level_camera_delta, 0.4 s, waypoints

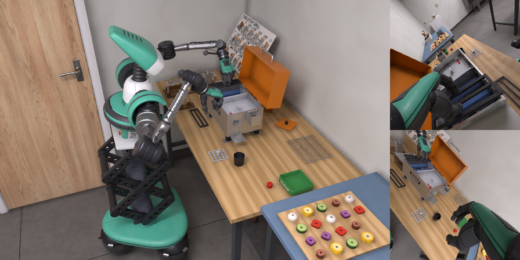R 38 866 1363, 0 100 0, 80 0 60, 34, tips 15 22 125, 24 71 125, 7 71 125, -10 40 66, -21 39 59. L 135 1041 1912, 0 100 -2, -31 2 95, 26, tips 14 -25 124, 23 -66 125, 6 -66 125, -10 -43 56, -22 -42 51. Base. Camera 1265, -2 58 81, 100 4 0

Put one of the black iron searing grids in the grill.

R499500500t500500500m500501500r500500500l500500500 L509510502501498499485t503472491i498515495m499512495r500500500l501501501 B500500500
